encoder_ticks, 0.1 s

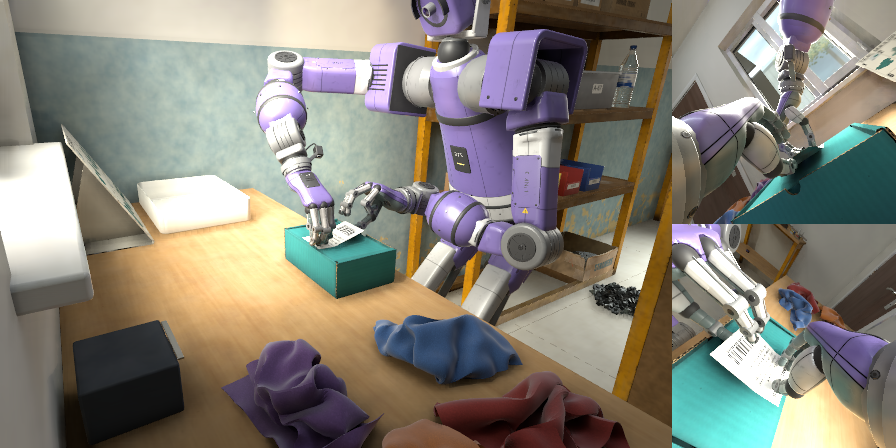R joints -54 147 60 104 -65 31 138, 443 -8 832, 0 0 -100, -5 100 0, 23, tips 16 28 124, 21 65 125, 4 65 125, -12 66 122. L joints 34 18 -82 120 -88 -89 74, 356 -11 856, 84 13 -52, -53 0 -85, 34, tips 15 -22 124, 24 -71 125, 6 -71 125, -10 -40 66. Torso joints 382. Base. Camera 870 729 1155, -51 -80 -33, -85 53 2
1431,3716,2735,3236,1312,2403,3619,23,16,28,124,21,65,125,4,65,125,-12,66,122,2437,2257,1116,3409,1043,1039,2893,34,15,-22,124,24,-71,125,6,-71,125,-10,-40,66,382,0,0,2048

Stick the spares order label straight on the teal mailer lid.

1423,3715,2737,3232,1313,2400,3609,22,14,28,124,21,64,125,4,65,125,-12,66,122,2437,2257,1116,3409,1044,1039,2892,34,15,-23,124,24,-72,125,6,-71,125,-10,-40,66,382,0,0,2048
